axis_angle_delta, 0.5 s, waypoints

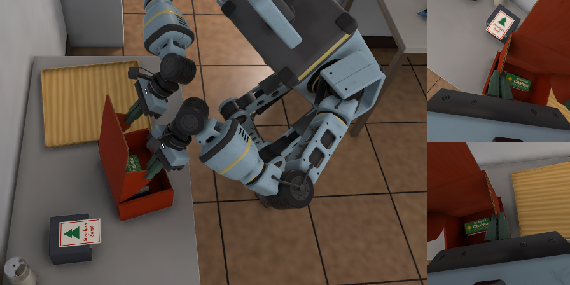R 652 7 178, 62 -12 -77, -21 -98 -1, 2. L 684 190 182, 53 -1 -85, 0 -100 1, 2. Base. Camera 958 743 1221, -37 -44 -82, -85 51 11

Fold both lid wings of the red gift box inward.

right position: -2.4 0.0 -4.0; rotation: -0.13 -0.99 0.08 20.6; gripper: 0.5
left position: -2.8 0.5 -3.3; rotation: -0.08 -0.99 -0.08 20.5; gripper: 0.0
base: 0.0 0.0 0.0
